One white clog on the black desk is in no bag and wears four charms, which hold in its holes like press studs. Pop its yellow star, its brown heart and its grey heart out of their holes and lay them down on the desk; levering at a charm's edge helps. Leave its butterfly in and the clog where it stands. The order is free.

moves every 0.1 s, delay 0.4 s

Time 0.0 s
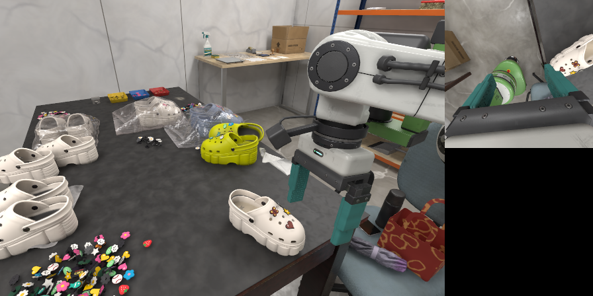C530 R535568322494599488465509593094e597518272

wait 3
Re499497499
Re499495498
R500501500e499494498
Re499495498
Re498493498
Re498491497
Re498490497
Re498491497
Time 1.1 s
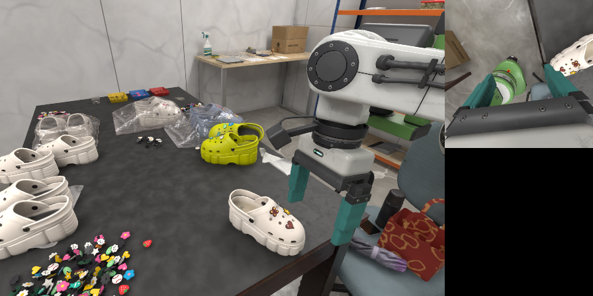C530 R535568322494599488465509593094e596516271

Re498491497
Re498490498
Re498491498
Re498492498
Re498492498
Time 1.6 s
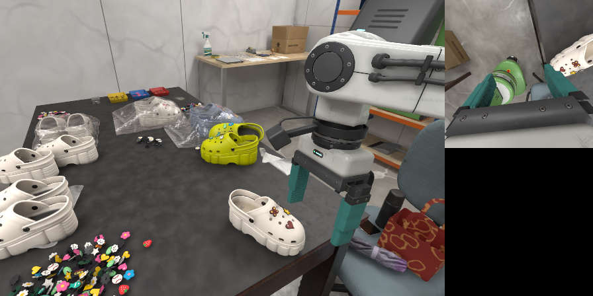C530 R535568322494599488465509593094e596512270

Re498492498
Re498491498
Re498490498
Re498489499
R500499500e498491499
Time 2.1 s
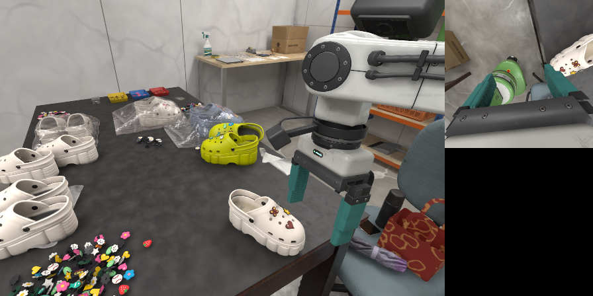C530 R535569322494599488465509593094e594507268

Re499494499
Re499495499
R501499500
hold
hold
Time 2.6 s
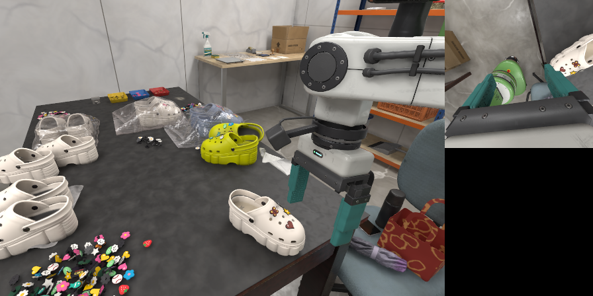C530 R535568322494599488465509593094e593502268

hold
hold
R500501501500501501460
R502507511502507504460
R505515522504514508460
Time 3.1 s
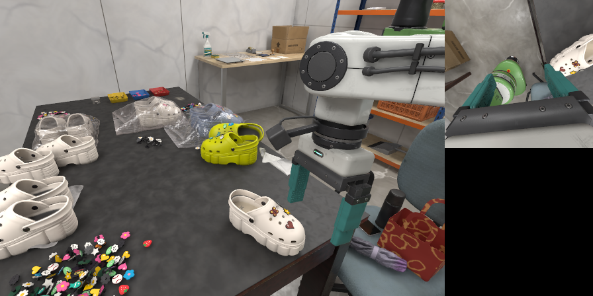C530 R535568322494599488465509593094e593501268

R509522532507520511500
R510527538508525513500
R510529541508527515460
R510530541508527515460e516535496
R511530540509526515500e519535498
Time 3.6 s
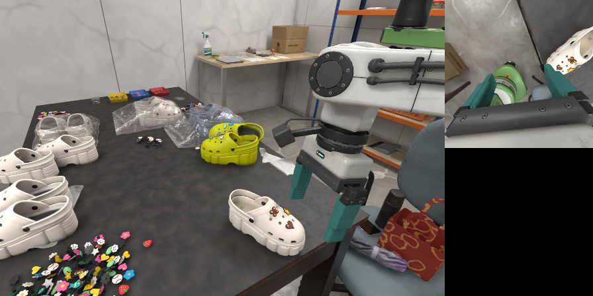C530 R536573328485599493477504597089e594505267

R510531539509526515500
R508534536509526515500
R506535532508525514500e507513501
R504532524506519511500e492497502
R501526515503512507500e485493501
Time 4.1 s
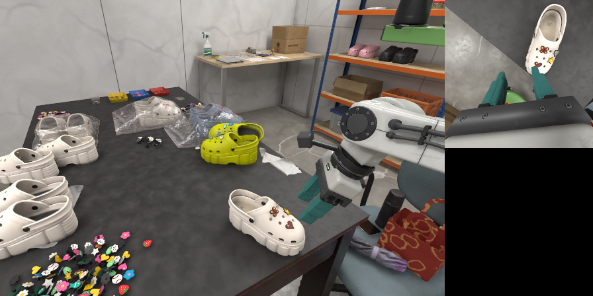C530 R542590351462589523530488595039e603527265

R500515507502506503500
hold
hold
hold
hold
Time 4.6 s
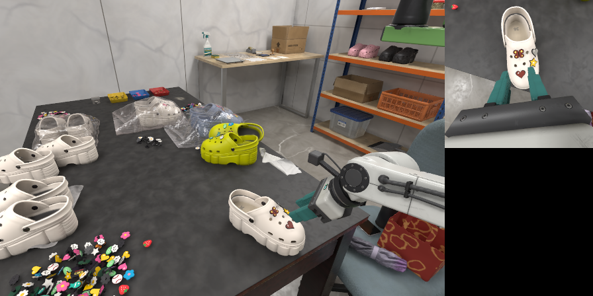C530 R544604362457579543558488581035e603530266

hold
R498508502
R496516504500499500500
R495522506
R496523506e496522507
R496520505e497519506
R497515504e498514505
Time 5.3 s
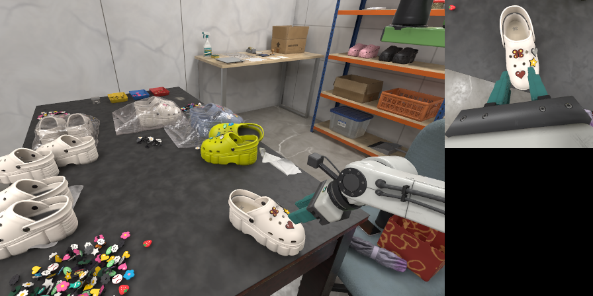C530 R543607363457579544559488580035e601532267

R498511503e498509504
R499508502e499507503
hold
hold
R500501500499500500465
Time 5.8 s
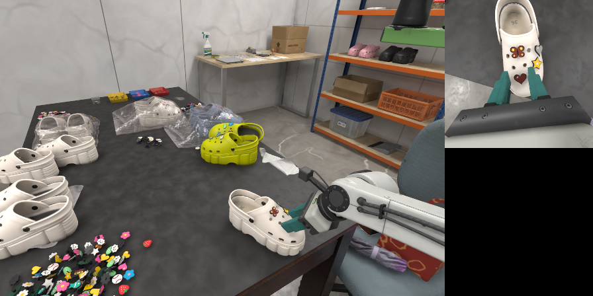C530 R541617365457579543558488581035e599541270

hold
hold
hold
hold
hold
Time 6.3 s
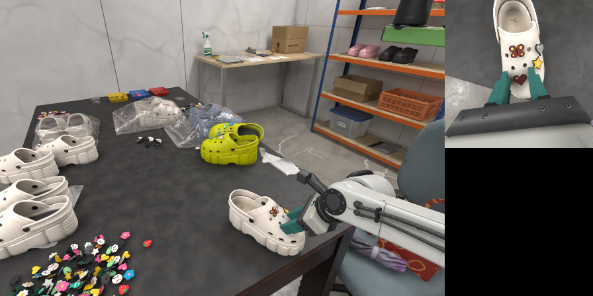C530 R541618366457579543558488580035e599542270

R499502499500499500500
R499502499502499503500
R499501499504499506500e514505498
R500501498505498508500e518505497
R500501498504498507500
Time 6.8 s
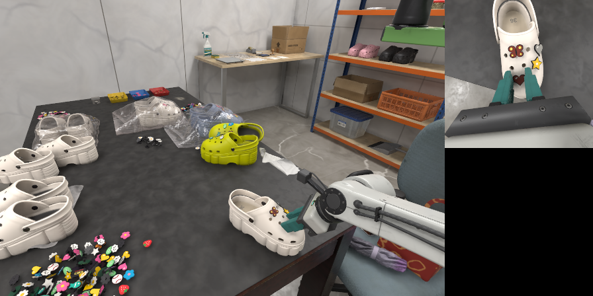C530 R541618366457579543558487580025e599542270

R500500498501499503500
R500498498498500499500
R501493497
R502489497
R502491498
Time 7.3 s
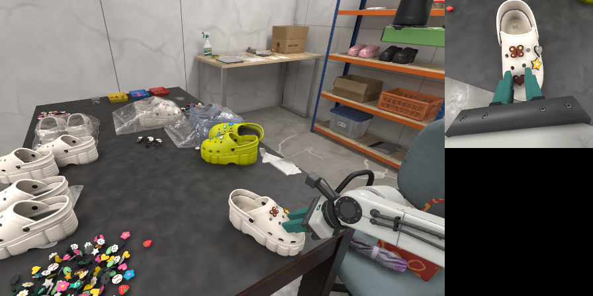C530 R542617366449571548558487581024e606543269

hold
hold
hold
R506496509500499501500
R512494518499497502500
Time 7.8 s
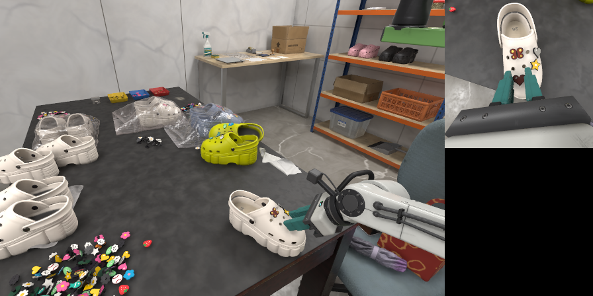C530 R542614365450573547557488581024e605540268

R518495528499494503500
R520500534498491505500
R521507538498490506500e516562533
R519514537498490506500e499550534
R517524532498490506500e486538532
R514531526498490506500e480531531
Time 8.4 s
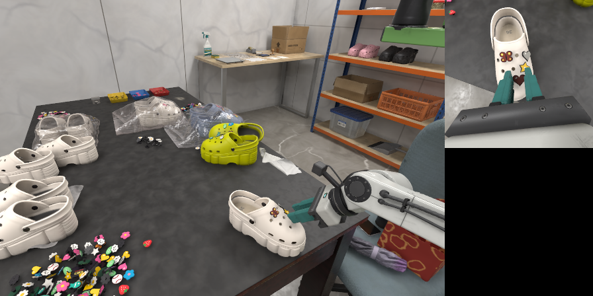C530 R548613373445571543553490584024e613558274

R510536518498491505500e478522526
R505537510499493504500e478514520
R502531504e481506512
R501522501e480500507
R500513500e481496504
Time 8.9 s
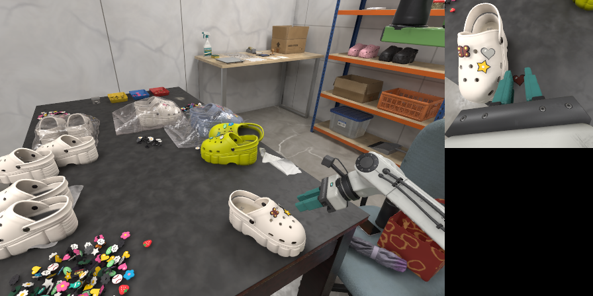C530 R556624390431566529538498593024e607577290

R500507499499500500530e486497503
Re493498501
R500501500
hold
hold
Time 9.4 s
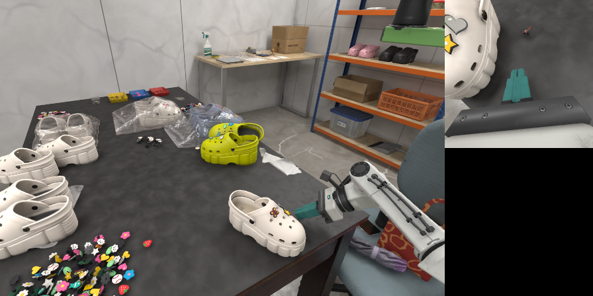C530 R557637392428564526533500594000e598578294

hold
hold
hold
hold
hold
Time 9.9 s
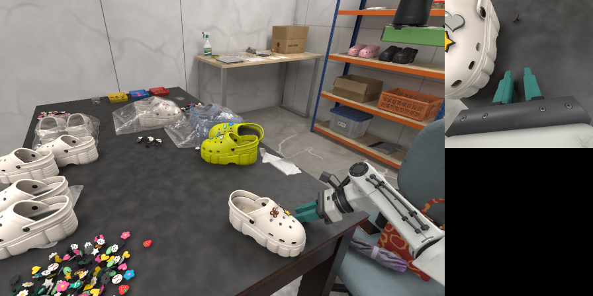C530 R557637391428564525533500594032e597578294

R501489499499500500500
R501477498497500499500
R500466497492501499500e493498501
R497461496488501498500e491501506
R494464493486501498500e489501507
R491470490487501498500e480496507
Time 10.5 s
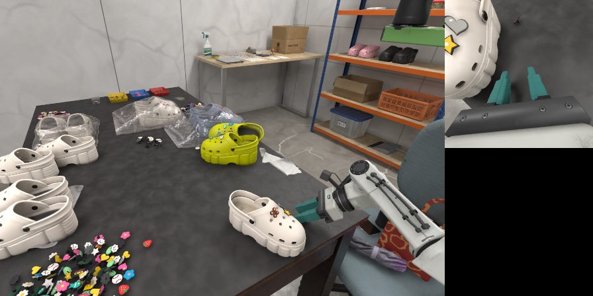C530 R558633391428565524533502594035e596577294

R488474487488501499500e459483506
R482477481487501499500e458476502
R478481477486501499500e472477498
R480490478488500498500e487483495
R486497483491500499500e494489495
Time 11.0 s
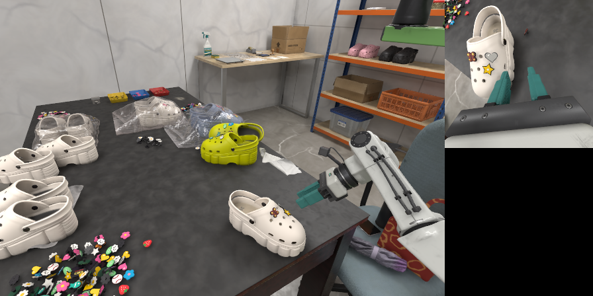C530 R555617388430571512536519591035e591576296

R493500490
R498500497499500500500
hold
hold
R497507498
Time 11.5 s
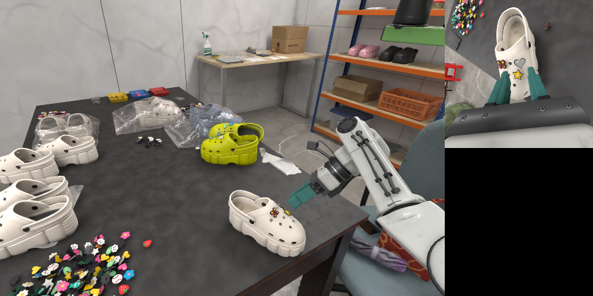C530 R546611377432573498537537585035e578566295

R493513496
R492514496500499500500
R493512497
R495509499
R497507499
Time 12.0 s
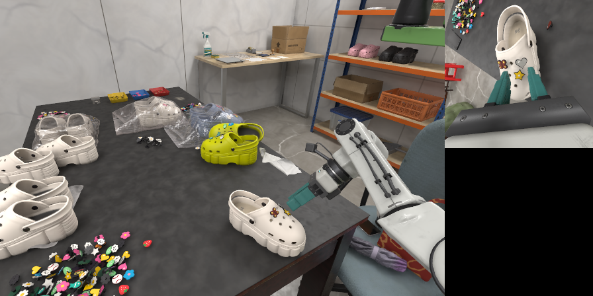C530 R545613377432573498537537585035e578565294

R499503500e502502500
Re503502500
hold
R500500500500500500465
hold
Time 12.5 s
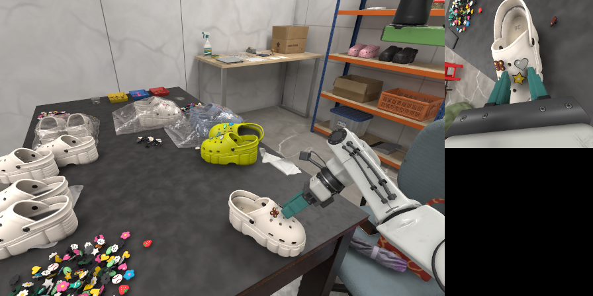C530 R542618376432573498537537586035e578565294

hold
hold
hold
R500502500
hold
R500502500502502503500
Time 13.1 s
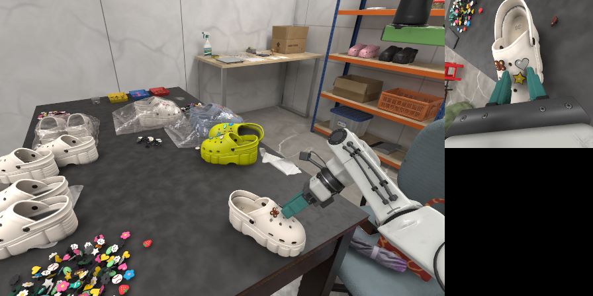C530 R542617376432573497536537586029e579565294

R500502500503503506500
R500502500503504508500
R501501500503503506500
R501501500501501501500
R502499501499499495500
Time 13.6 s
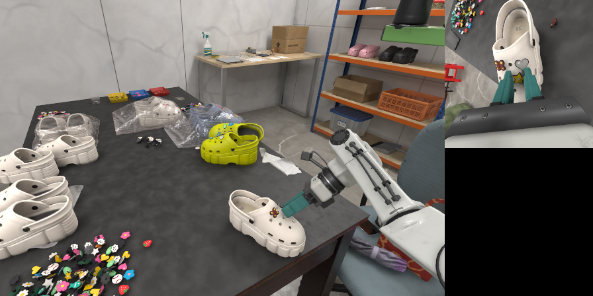C530 R542617376428570500536537586023e579564292

R504494501e499503504
R506491501e501502501
R504492500e502501500
Re501500501
hold
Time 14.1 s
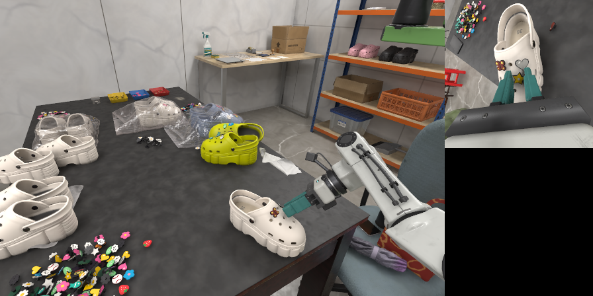C530 R543616376428569502537537585023e579564292

hold
hold
R504496511503499500500
R507493524506498500500
R508499536511496500500e503528524
R506509541515495500500e509532525
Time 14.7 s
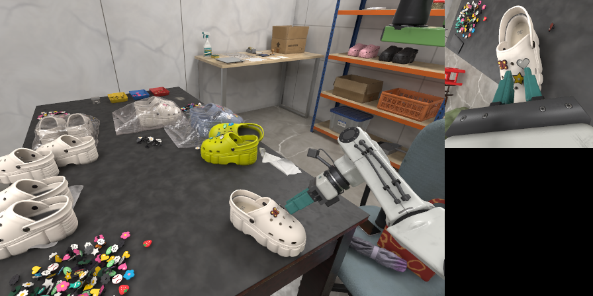C530 R544614376428569502537537585023e580564291

R505523537517495501500e514527519
R503534530517495501500e516521511
R502541519516496501500e516513503
R501542510514497500500e515508499
R500535503509498500500e510504498
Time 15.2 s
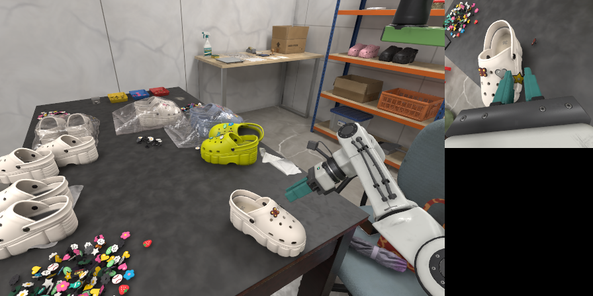C530 R547615391427568509531521593023e581574300

R500526501e505503501
R501516500e501502502
R501508499499501500512e500501501
R500503499
R500501499500500500500
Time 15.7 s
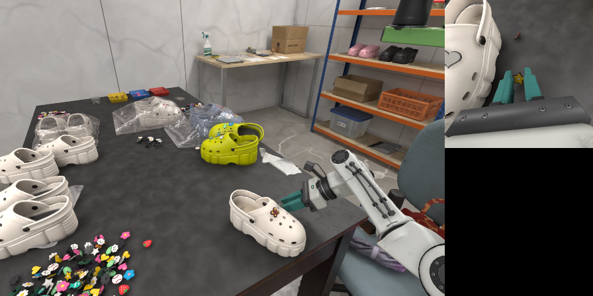C530 R548636399426564520525500597023e589582304

hold
R500500500
hold
hold
hold
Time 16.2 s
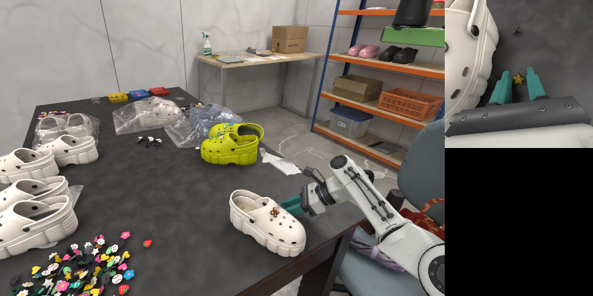C530 R548638398426564520526500597035e589582304

R501489500498500500500
R502478499496500500500
R501471498491499500500e495502507
R500469497486499500500e495507514
R499469496483499501500e492508519
R497469493483498501500e490507519
R495471490483498501500e489504517
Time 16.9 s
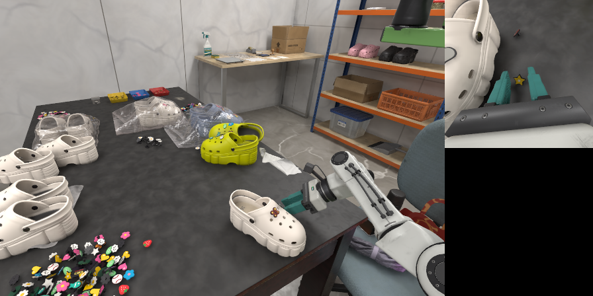C530 R548632398426565517526504597035e587582305

R494473487483499501500e488501514
R492478482483499501500e489498509
R491483478483498501500e497500503
R491490476485498501500e511505498
R492496479488499501500e520509496
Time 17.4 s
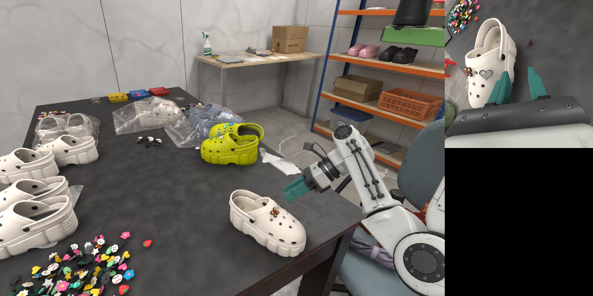C530 R547617394425566496524532592035e582584313

R495499487492500501500e515507497
R499500496497500500500
hold
hold
hold
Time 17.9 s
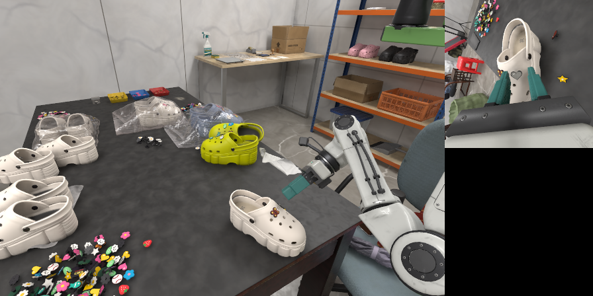C530 R543611384424562478521555581035e586586313

R496505497500501500500
R492510495
R491511493500501500500
R492510495
R494507496
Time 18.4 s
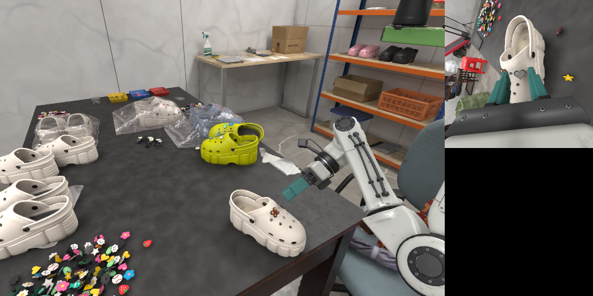C530 R542611383424561478522556580035e587586312

R495505498
R498503499
R499501499
hold
R500500499500500500465
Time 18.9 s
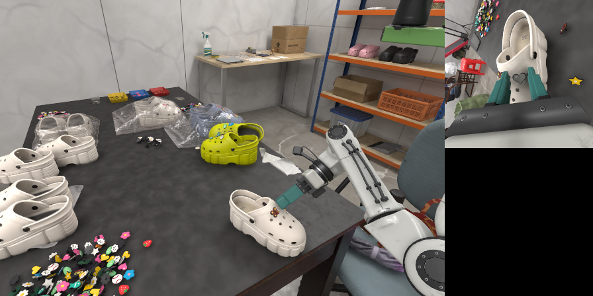C530 R538616381424561478523556580035e586584309

hold
hold
R499501500
hold
hold
R499502500500501501500
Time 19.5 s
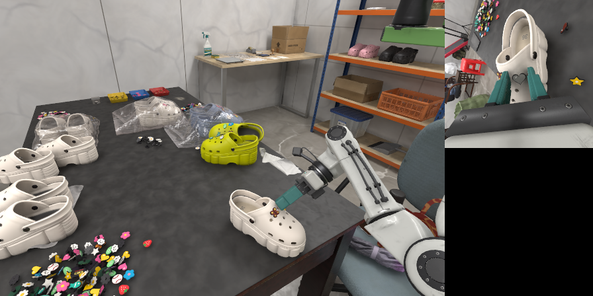C530 R538616381424561478523556580030e586584309

R499501500501503503500
R499501500502505506500e501494490
R500501501502505507500
R500501500502504506500
R501500501500501500500
R502498501499497495500
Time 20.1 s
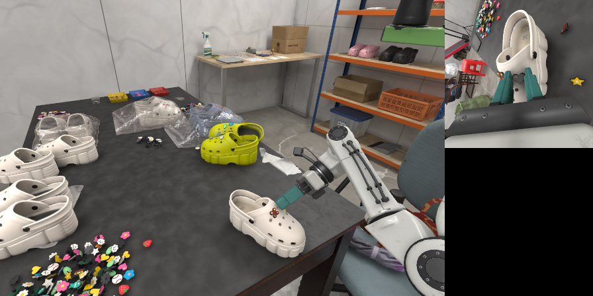C530 R538616381423560479522556579025e586583308

R505495503499497495500
R507492504
R506494503
hold
hold
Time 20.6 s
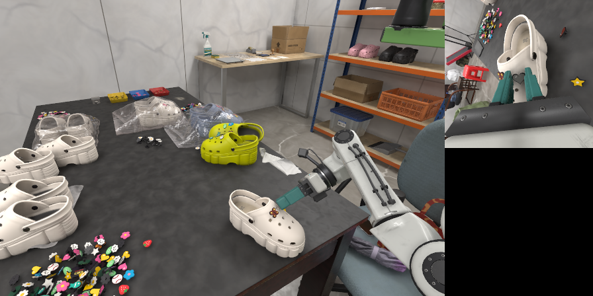C530 R539615381420558482523556580025e586583307

hold
R501496512504499499500e505507509
R502494524509499499500e507514517
R502497533514499499500e509516520
R499503535517499499500e511515518
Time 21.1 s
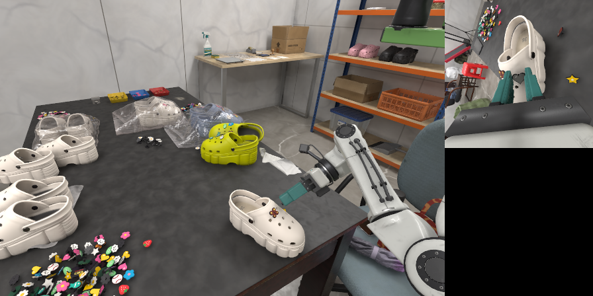C530 R541613382421558482523556580025e586583308

R497510533519499498500e513512513
R497518530519499498500e513509506
R497526523519499498500e511504498
R497532517519499498500e510500491
R497535510518500498500e509497486
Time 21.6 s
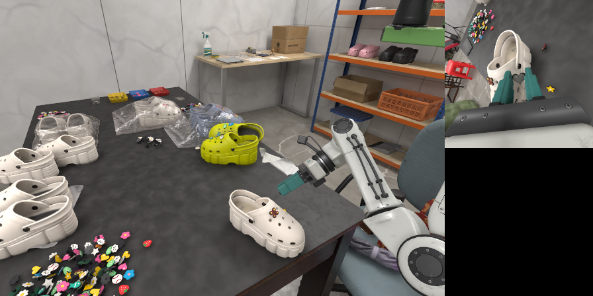C530 R541613394422562491522541589025e590589315

R499536506516500498500e508496486
R500532502509500499500e505498492
R500526501e503500498
R500516500501500500500
R500508500500500500510
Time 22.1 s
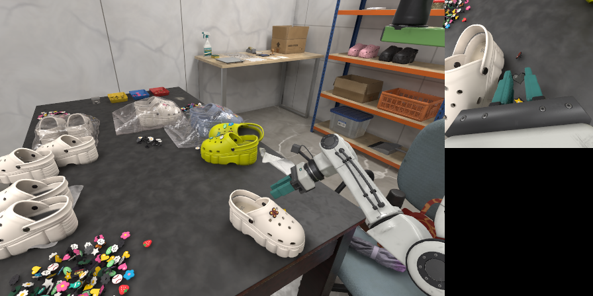C530 R539628406425565513521506598025e596591313

hold
R501501500
hold
hold
hold
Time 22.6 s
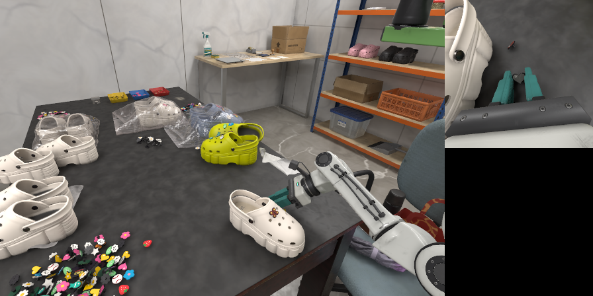C530 R539638406425564516521500598025e597591313

hold
hold
hold
R503487499
R506472499e500498496
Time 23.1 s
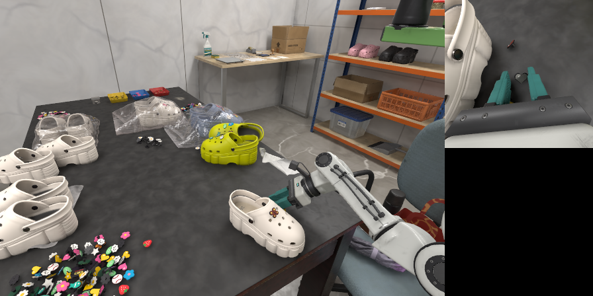C530 R539638406425564516521500598035e597591313

R510458498e501498496
R513452497500500500540e501499497
R516449496500500500540e500499499
R517452496500500500540e500501502
R514463497500499500540e500502504
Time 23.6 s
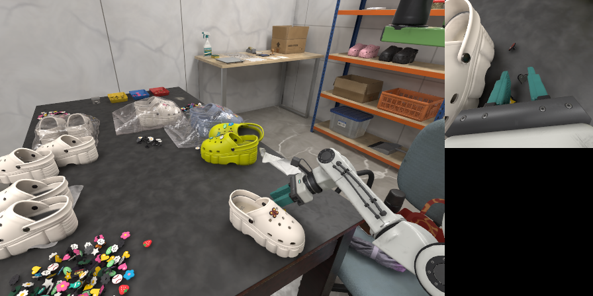C530 R541633406425564516521500598035e597590312

R511477497500499500540e484495502
R507484498500500500540e456480499
R503489500500500500533e456479500
R501494501
hold
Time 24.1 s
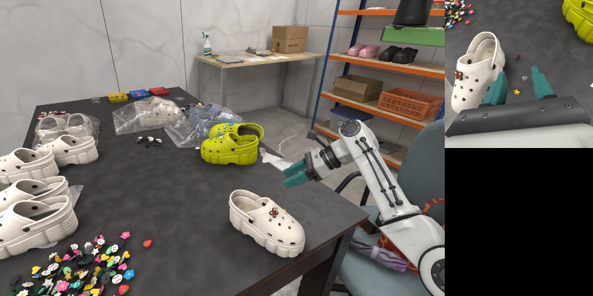C530 R548609404425564516521500598052e597590312

R500500500
hold
hold
hold
hold
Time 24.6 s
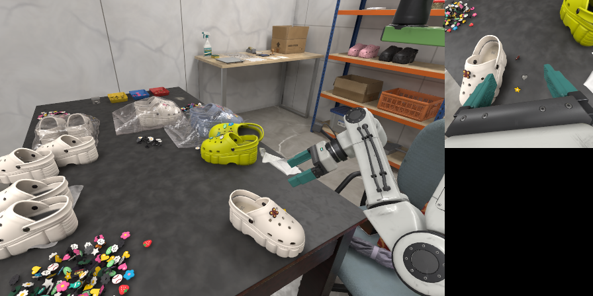C530 R550604404425565516521500598094e584584312

hold
hold
hold
hold
hold
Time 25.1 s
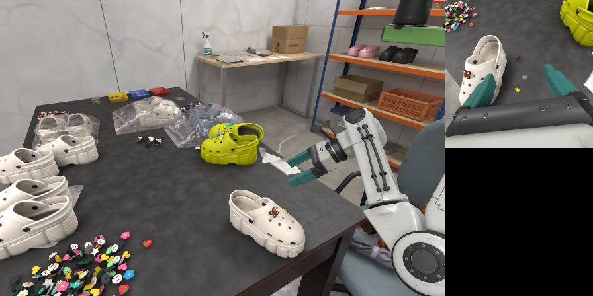C530 R550604404425565516521500598094e584584312

hold
hold
